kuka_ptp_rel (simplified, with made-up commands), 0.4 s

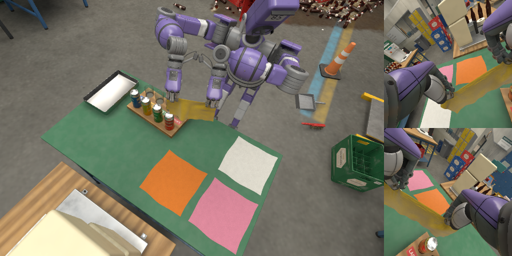R joints 140 47 -96 99 -89 66 -151, 559 -138 318, 1 0 -100, 91 42 1, 0, tips 13 44 122, 20 54 126, 4 56 124, -13 50 122. L joints 139 17 -91 100 78 -102 103, 505 5 317, 1 0 -100, -91 -42 -1, 0, tips 15 -38 124, 24 -48 125, 3 -46 125, -12 -47 122. Torso joints 444. Base. Camera 1056 208 1035, -48 -24 -85, -53 84 6

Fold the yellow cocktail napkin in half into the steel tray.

R: PTP_REL {A1 0.05, A2 0.01, A3 0.01, A4 0.10, A5 -0.02, A6 0.03, A7 0.09}
L: PTP_REL {A1 0.03, A2 0.06, A3 0.03, A4 0.12, A5 0.02, A6 -0.03, A7 0.06}
SET_base({forward -7.0, left -21.1, turn_left 0.84})
